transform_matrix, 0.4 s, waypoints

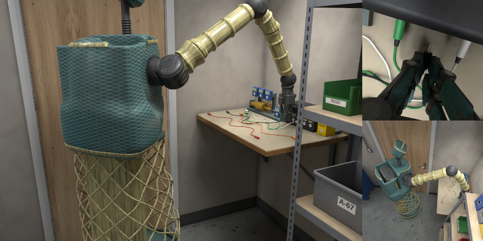R 631 -678 52, -1 0 -100, -69 -72 1, 11. Base. Camera -1254 -851 564, 88 39 -28, 40 -92 -2
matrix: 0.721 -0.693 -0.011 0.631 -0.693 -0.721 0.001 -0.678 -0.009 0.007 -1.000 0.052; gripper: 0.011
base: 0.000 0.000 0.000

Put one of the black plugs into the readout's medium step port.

matrix: 0.721 -0.693 -0.009 0.645 -0.693 -0.721 0.000 -0.691 -0.006 0.006 -1.000 0.052; gripper: 0.000
